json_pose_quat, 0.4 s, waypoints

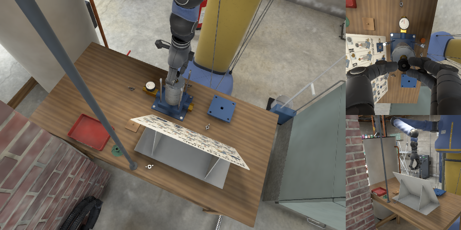R 689 -74 242, -3 -2 -100, -100 1 3, 20, tips 0 -23 158, 15 20 160, -15 18 160. Base. Camera 1148 64 900, -40 -11 -91, -39 92 6
{"arm": {"position": [0.689, -0.074, 0.242], "rotation": [0.018, 0.703, -0.711, -0.005], "gripper": 0.020, "thumb": [0.000, -0.023, 0.158], "index": [0.015, 0.020, 0.160], "middle": [-0.015, 0.018, 0.160]}, "base": [0.000, 0.000, 0.000]}

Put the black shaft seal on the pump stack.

{"arm": {"position": [0.689, -0.073, 0.235], "rotation": [0.017, 0.703, -0.711, -0.005], "gripper": 0.005, "thumb": [0.000, -0.019, 0.157], "index": [0.015, 0.014, 0.157], "middle": [-0.015, 0.014, 0.158]}}
